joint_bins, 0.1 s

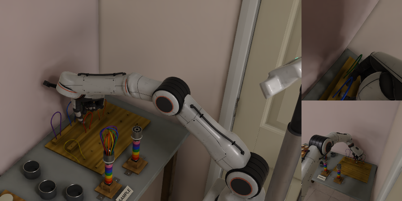R joints -2 50 62 -63 82 80, 795 -106 55, 4 0 -100, 8 -100 0, 11, tips 21 43 177, 32 89 178, 1 62 106, -15 57 94, -30 55 85. Torso joints 510. Base. Camera -148 1135 1395, 36 -69 -63, -86 -50 6

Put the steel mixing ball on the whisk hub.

128 129 126 129 129 124 20 128 128 128 128 128 128 128 128 128 128 128 128 128 128 128 128 128 128 128
